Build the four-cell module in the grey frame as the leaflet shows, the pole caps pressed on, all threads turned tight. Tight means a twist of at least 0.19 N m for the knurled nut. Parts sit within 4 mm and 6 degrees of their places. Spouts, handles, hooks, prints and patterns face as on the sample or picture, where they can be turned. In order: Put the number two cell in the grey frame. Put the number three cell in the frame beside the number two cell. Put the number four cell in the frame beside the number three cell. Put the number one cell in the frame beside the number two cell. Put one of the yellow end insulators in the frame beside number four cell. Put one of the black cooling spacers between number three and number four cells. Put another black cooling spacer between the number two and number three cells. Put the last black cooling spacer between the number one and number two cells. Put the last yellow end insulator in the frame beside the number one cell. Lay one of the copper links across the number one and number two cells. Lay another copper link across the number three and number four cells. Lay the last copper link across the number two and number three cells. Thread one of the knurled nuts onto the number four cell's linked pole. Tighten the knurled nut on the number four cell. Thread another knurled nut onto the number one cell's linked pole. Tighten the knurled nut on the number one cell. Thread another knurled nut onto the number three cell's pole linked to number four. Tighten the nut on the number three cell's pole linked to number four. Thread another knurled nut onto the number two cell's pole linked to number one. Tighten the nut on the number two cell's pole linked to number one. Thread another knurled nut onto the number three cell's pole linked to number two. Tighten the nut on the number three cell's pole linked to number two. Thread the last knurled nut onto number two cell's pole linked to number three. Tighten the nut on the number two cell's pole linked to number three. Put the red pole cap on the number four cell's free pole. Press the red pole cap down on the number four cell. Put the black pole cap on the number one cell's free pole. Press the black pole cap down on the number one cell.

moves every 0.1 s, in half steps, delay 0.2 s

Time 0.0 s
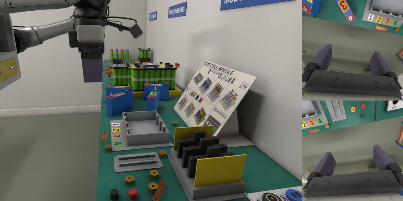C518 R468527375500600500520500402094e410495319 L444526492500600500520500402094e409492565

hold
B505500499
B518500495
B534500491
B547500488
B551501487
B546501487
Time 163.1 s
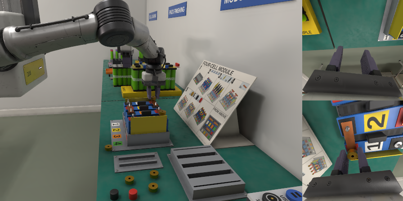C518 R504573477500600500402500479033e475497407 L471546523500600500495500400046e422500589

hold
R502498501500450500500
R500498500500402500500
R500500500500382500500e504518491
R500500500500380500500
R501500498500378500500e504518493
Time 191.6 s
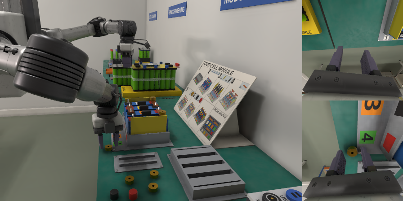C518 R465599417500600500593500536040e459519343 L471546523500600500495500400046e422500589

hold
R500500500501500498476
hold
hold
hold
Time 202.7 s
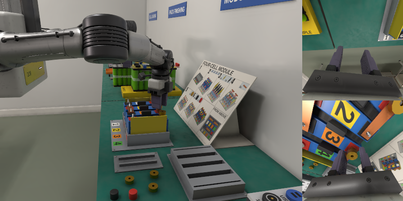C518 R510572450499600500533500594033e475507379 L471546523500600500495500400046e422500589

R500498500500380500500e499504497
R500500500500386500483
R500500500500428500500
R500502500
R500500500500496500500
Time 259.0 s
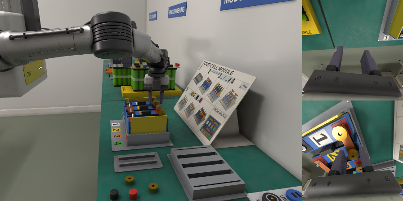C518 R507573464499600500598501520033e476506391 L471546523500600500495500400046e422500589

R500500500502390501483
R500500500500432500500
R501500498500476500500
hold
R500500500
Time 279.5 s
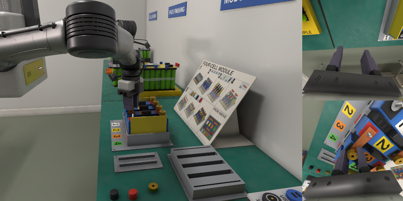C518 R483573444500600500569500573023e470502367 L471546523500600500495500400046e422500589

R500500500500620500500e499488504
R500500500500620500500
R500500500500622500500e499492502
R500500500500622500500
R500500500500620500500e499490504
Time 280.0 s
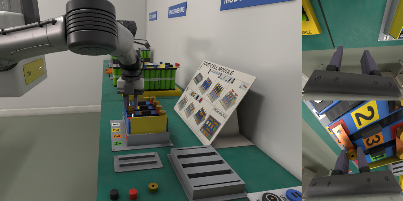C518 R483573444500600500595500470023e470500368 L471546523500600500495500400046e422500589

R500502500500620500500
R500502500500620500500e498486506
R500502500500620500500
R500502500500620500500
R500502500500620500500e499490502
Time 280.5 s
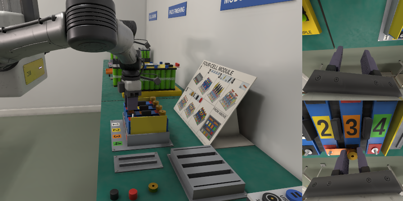C518 R483573444500600500514500401023e470497369 L471546523500600500495500400046e422500589

R500502500500622500500
R500502500500622500500e498486506
R500502500500612500510
R500502500500570500500
R500502500500528500500
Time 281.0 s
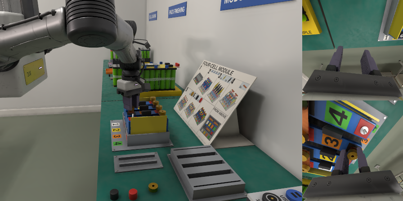C518 R483573444500600500412500452023e469494370 L471546523500600500495500400046e422500589

hold
hold
hold
hold
hold
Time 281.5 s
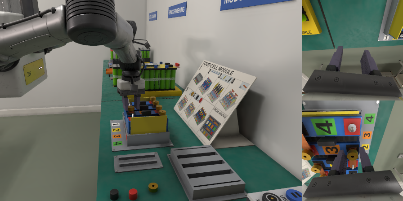C518 R483573444500600500407500463033e469494370 L471546523500600500495500400046e422500589

R500498500500450500500
R500498500500400500500e501506496
R500500500500380500500
R500500500500380500500e501506496
R500500500500380500500
R500500500500380500500
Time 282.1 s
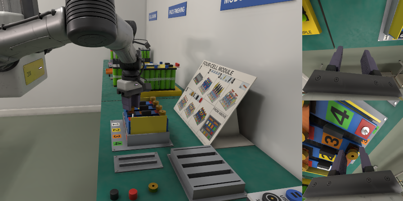C518 R483573444500600500463500407033e470496370 L471546523500600500495500400046e422500589

R500500500500378500500e501508496
R500500500500380500500
R500500500500380500500
R500500500500380500500e501508496
R500500500500378500500
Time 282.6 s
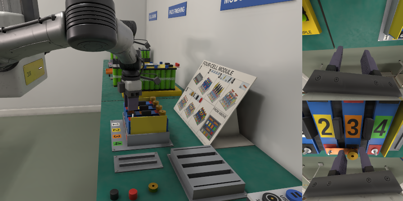C518 R483573444500600500559500419033e470499368 L471546523500600500495500400046e422500589

R500500500500380500500e501506498
R500500500500380500500
R500500500500380500500e501508496
R501500498500380500500
R501500498500378500500e499504497
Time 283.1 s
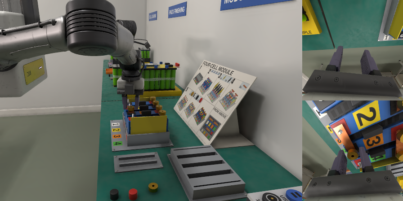C518 R483573444500600500598500518033e470501367 L471546523500600500495500400046e422500589

R500500500500380500500
R499500502500380500500e501506498
R500500500500380500500
R500500500500380500500e500500500
R500500500500380500500
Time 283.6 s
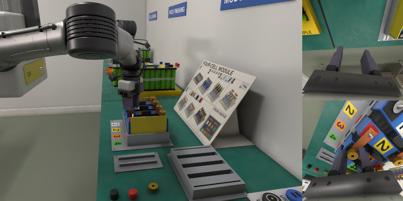C518 R483573444500600500515500599033e470503367 L471546523500600500495500400046e422500589

R500498500501378498500
R500500500500378500500e501508496
R500500500500388500483
R502500501500430500500
R500500500500474500500
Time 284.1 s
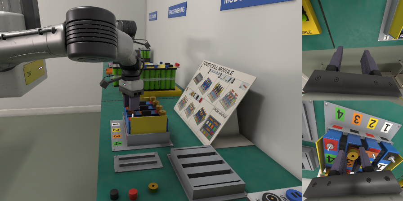C518 R483572444500600500425500566033e470505366 L471546523500600500495500400046e422500589

hold
hold
hold
hold
hold
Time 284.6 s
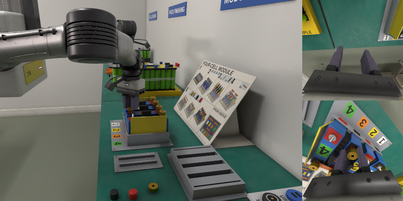C518 R483572444500600500413500549024e470505366 L471546523500600500495500400046e422500589

R500500500500550500490e499490502
R500500500500600500500
R500500500500620500500
R500500500500620500500e500496500
R500500500500620500500e499488502
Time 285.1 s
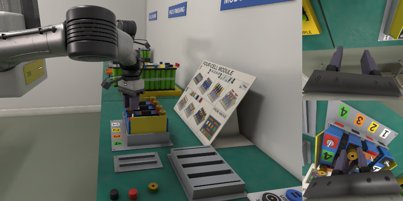C518 R483572444500600500444500583023e470504366 L471546523500600500495500400046e422500589

R500500500500622500500
R500500500500620500500e499492502
R500500500500620500500
R500500500500622500500
R500500500500620500500e500494500
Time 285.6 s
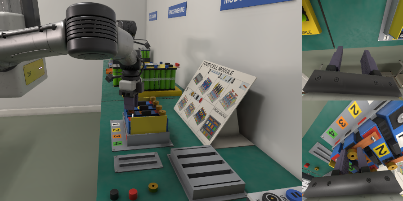C518 R483572444500600500551500586023e470502367 L471546523500600500495500400046e422500589

R500500500500622500500
R500500500500620500500e499488504
R500500500500620500500
R500502500500622500500e499492502
R500502500500622500500
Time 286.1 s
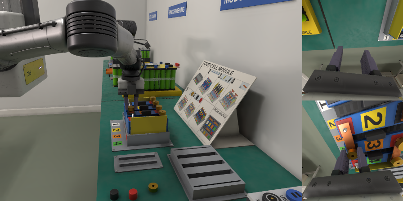C518 R483573444500600500600500492023e470500368 L471546523500600500495500400046e422500589

R500502500500620500500e499490504
R500502500500620500500
R500502500500620500500e498486506
R500502500500622500500
R500502500500622500500
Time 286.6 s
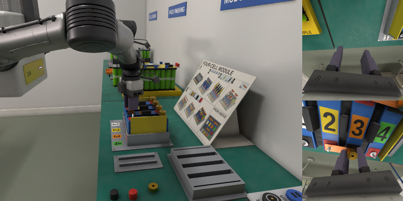C518 R483573444500600500536500407023e470497369 L471546523500600500495500400046e422500589

R500502500500620500500e499492504
R500502500500620500500
R500502500500620500500e499490504
R500502500500614500510
R500502500500572500500
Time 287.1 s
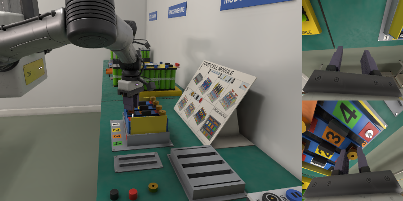C518 R483573444500600500423500436023e470495370 L471546523500600500495500400046e422500589

hold
hold
hold
hold
R500498500500500500500
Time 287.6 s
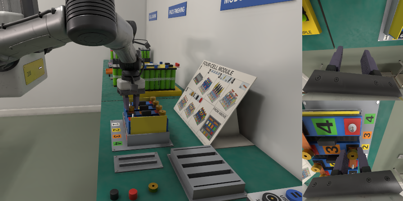C518 R483573444500600500407500463033e470495370 L471546523500600500495500400046e422500589

hold
hold
hold
R500500500500450500500e500500500
R500500500500400500500
R500500500500380500500e501510496
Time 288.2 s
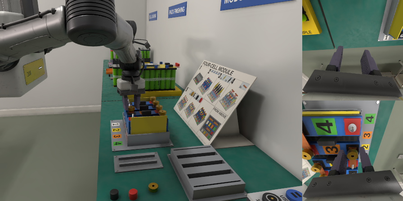C518 R483573444500600500409500459033e470494370 L471546523500600500495500400046e422500589

R500500500500380500500
R500500500500380500500e501508496
R500500500500380500500
R500500500500378500500
R500500500500378500500e501508498
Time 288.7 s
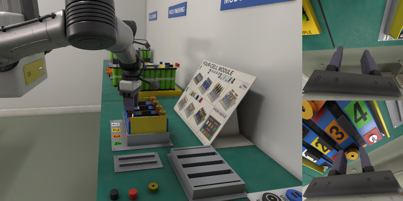C518 R483573444500600500506500400033e470497369 L471546523500600500495500400046e422500589

R500500500500378500500
R500500500500380500500
R500500500500380500500e501508498
R502500501500380500500
R500500500500380500500e500502500
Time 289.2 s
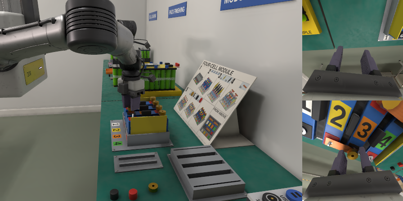C518 R483573444500600500588500453033e470500368 L471546523500600500495500400046e422500589

R500500500500380500500
R500500500500380500500
R500500500500378500500e501506496
R500500500501378498500
R500500500501380498500
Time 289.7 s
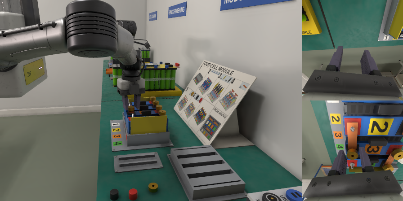C518 R483573444499600500581500559033e470502367 L471546523500600500495500400046e422500589

R500500500500380500500e500502500
R500500500500380500500
R500500500500380500500
R500500500500380500500e501508498
R500500500500378500500
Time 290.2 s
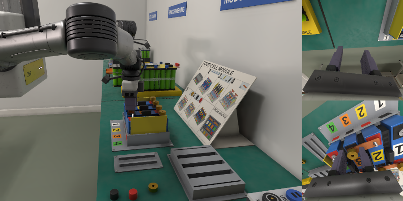C518 R483573444500600500482500598033e470504366 L471546523500600500495500400046e422500589

R500500500500386500483e500500500
R500500500500430500500
R500498500500474500500
hold
hold
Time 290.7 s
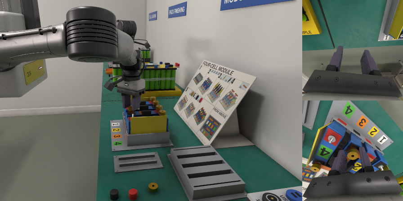C518 R483572444500600500413500549027e470504366 L471546523500600500495500400046e422500589

hold
hold
R500500500500500500490
hold
hold
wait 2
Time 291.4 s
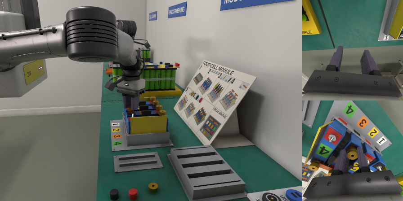C518 R483572444500600500413500549023e470504366 L471546523500600500495500400046e422500589

hold
R500500500500550500500
R500500500500600500500e500498500
R500500500500620500500
R500500500500620500500e499490502
R500500500500620500500
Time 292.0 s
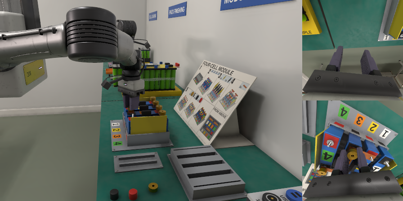C518 R483572444500600500444500583023e470504366 L471546523500600500495500400046e422500589

R500500500500620500500
R500500500500620500500e499490502
R500500500500622500500
R500500500500622500500
R500500500500622500500e501496503
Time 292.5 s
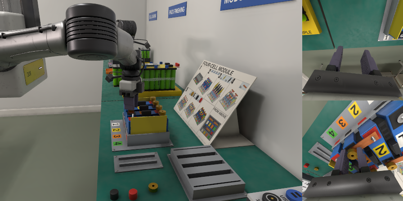C518 R483573444500600500560500580023e470502367 L471546523500600500495500400046e422500589

R500500500500620500500
R500500500500620500500e499490504
R500500500500622500500
R500500500500622500500e499490504
R500500500499620502500
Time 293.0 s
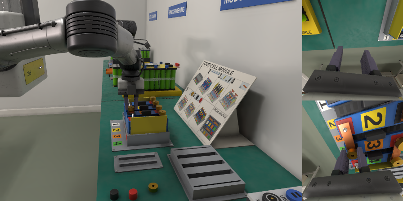C518 R483573444500600500600500492023e470500368 L471546523500600500495500400046e422500589

R500500500500620500500e499490504
R500500500500622500500
R500500500500622500500e498486506
R500502500500620500500
R500502500500620500500
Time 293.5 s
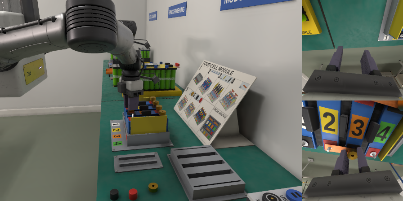C518 R483573444500600500535500406023e470498369 L471546523500600500495500400046e422500589

R500502500500620500500e499490504
R500502500500622500500
R500502500500620500500e498488506
R500502500500612500510
R500502500500572500500
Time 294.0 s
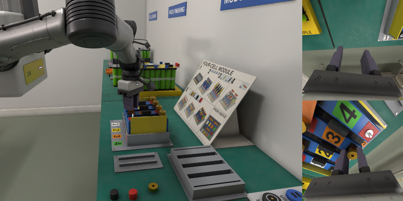C518 R483573444500600500431500428023e470495370 L471546523500600500495500400046e422500589

hold
R500500500500504500500
hold
hold
hold
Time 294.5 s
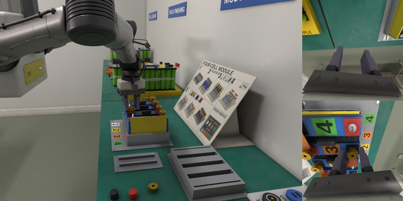C518 R483573444500600500407500463033e469494370 L471546523500600500495500400046e422500589

hold
R500500500500450500500e501504498
R500500500500402500500
R500502500500384500500e501508496
R500502500500384500500
R500500500500382500500
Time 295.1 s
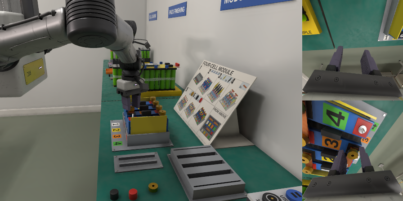C518 R483573444500600500442500419033e470496370 L471546523500600500495500400046e422500589

R500500500500382500500e501506496
R500500500500382500500
R500500500500382500500
R500500500500382500500e501508496
R500500500500382500500
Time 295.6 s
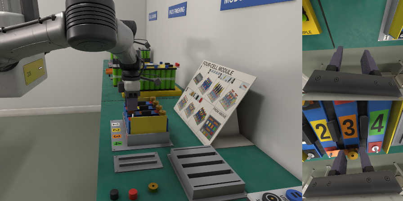C518 R483573444500600500546500411033e470499368 L471546523500600500495500400046e422500589

R500500500500382500500
R500500500500382500500e501506498
R500500500500382500500
R500500500500382500500
R500502500500382500500e501508498
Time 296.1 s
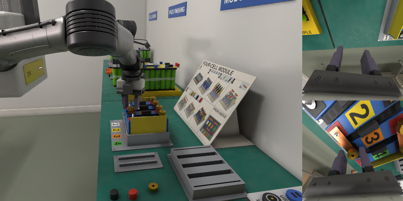C518 R483573444500600500600500500033e470501368 L471546523500600500495500400046e422500589

R500500500500382500500
R500500500501382498500e500504500
R500500500501390498483
R500500500500430500500
hold
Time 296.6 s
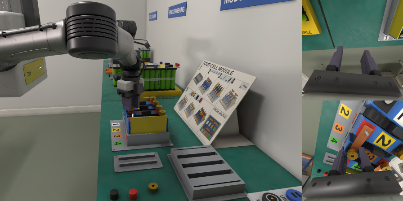C518 R483573444500600500547500588033e470503367 L471546523500600500495500400046e422500589

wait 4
R500500500500500500491
hold
hold
R500500500500544500500e499492502
R500500500500590500500
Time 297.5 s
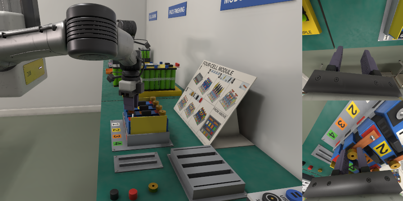C518 R483573444500600500537500593023e470503367 L471546523500600500495500400046e422500589

R500500500500608500500
R500500500500610500500e499490504
R500500500500610500500
R500500500500610500500
R500500500500610500500
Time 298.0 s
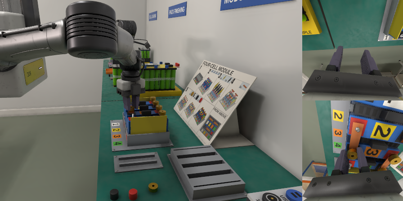C518 R483573444500600500594500535023e470501367 L471546523500600500495500400046e422500589

R500500500500610500500e499490504
R500500500500608500500
R500500500500610500500
R500500500500610500500e499492504
R500500500500608500500
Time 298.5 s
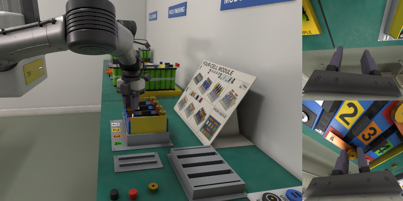C518 R483573444500600500579500439023e470500368 L471546523500600500495500400046e422500589

R500500500500608500500e499490504
R500500500500610500500
R500500500500610500500e499490504
R500500500502606501500
R500500500502588501500e498490503
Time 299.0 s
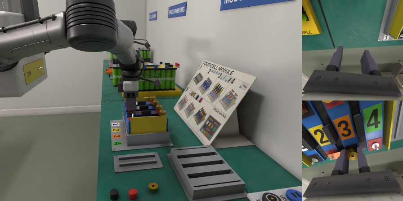C518 R483573444500600500489500401023e470497369 L471546523500600500495500400046e422500589

R500500500500568500500
R500500500500560500500
R500500500500556500500
R500500500500536500500
R500500500500514500500
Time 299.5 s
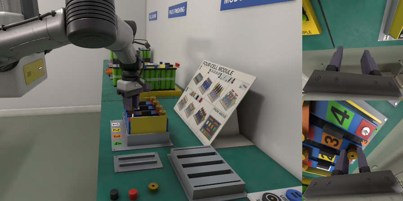C518 R483573444500600500427500432024e470496370 L471546523500600500495500400046e422500589

hold
hold
R500500500500502500510
R500500500500502500508
hold
hold
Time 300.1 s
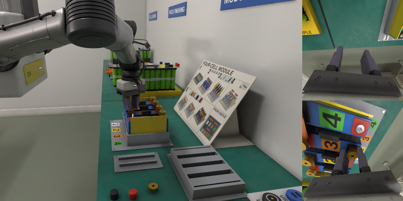C518 R483573444500600500420500440027e470496370 L471546523500600500495500400046e422500589

hold
hold
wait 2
R501482498500498500500
R502464494500496500507
R505458484500486500500
